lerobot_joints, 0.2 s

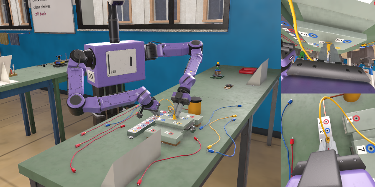R joints 45 24 107 106 -79 -74 -26, 326 108 51, -28 64 -71, 91 41 1, 12. L joints 100 60 56 116 -74 -25 -16, 488 116 90, 29 -63 -72, 91 41 1, 12. Torso joints 834. Base. Camera 1517 -715 605, -82 49 -29, 52 85 -3
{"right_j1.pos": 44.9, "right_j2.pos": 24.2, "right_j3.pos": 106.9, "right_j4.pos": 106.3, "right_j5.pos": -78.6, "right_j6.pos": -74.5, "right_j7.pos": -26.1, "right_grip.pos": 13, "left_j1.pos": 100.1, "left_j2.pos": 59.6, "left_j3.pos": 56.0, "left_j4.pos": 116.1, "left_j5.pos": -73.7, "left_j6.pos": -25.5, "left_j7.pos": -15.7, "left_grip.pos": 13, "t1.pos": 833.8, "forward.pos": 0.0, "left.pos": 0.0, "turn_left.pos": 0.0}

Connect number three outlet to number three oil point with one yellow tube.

{"right_j1.pos": 45.1, "right_j2.pos": 23.5, "right_j3.pos": 106.3, "right_j4.pos": 104.9, "right_j5.pos": -79.0, "right_j6.pos": -75.0, "right_j7.pos": -25.9, "right_grip.pos": 0, "left_j1.pos": 99.4, "left_j2.pos": 58.6, "left_j3.pos": 55.8, "left_j4.pos": 114.9, "left_j5.pos": -72.7, "left_j6.pos": -26.2, "left_j7.pos": -16.1, "left_grip.pos": 0, "t1.pos": 832.5, "forward.pos": 0.0, "left.pos": 0.0, "turn_left.pos": 0.0}
